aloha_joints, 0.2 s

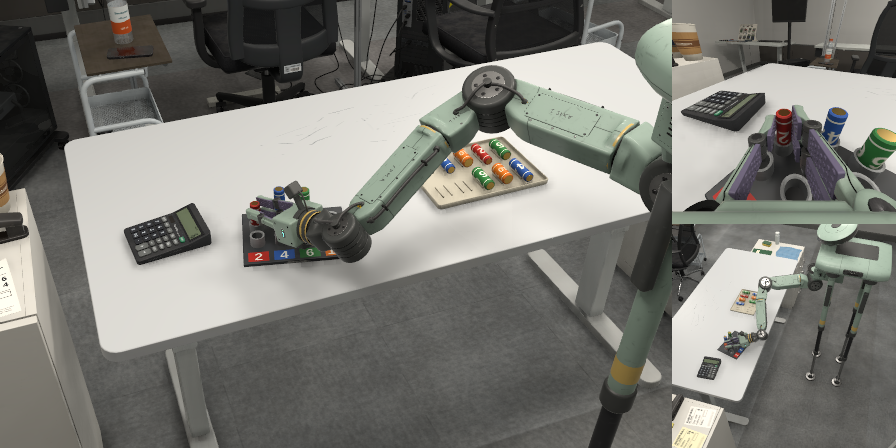R joints -22 95 -119 91 16 -79 -63, 683 577 64, 87 42 -26, 43 -90 1, 20. Torso joints 607. Base. Camera -512 848 956, 75 -27 -61, -35 -94 -1
[-0.389, 1.653, -2.073, 1.583, 0.277, -1.373, -1.107, 0.17, 0.607, 0.000, 0.000, 0.000]

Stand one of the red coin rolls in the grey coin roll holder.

[-0.390, 1.653, -2.076, 1.581, 0.276, -1.375, -1.108, 0.28, 0.607, 0.000, 0.000, 0.000]
